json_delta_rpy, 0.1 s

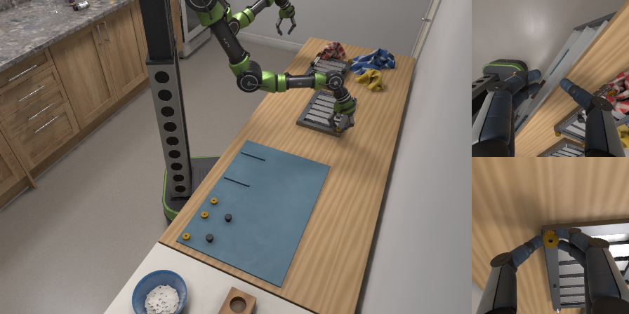R 652 -312 906, -1 1 -100, -85 52 1, 19, tips 0 -19 145, 12 16 145, -12 17 146. L 541 475 998, 0 -1 -100, 100 -4 0, 30, tips 0 24 145, 12 -23 146, -12 -23 147. Base. Camera 102 -1499 1904, 5 72 -69, 100 -8 0

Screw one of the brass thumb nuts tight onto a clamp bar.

{"right": {"position": {"x": -0.1, "y": -0.2, "z": -0.3}, "rotation": {"roll": 0.0, "pitch": 0.3, "yaw": -11.8}, "grip": 0.02}}
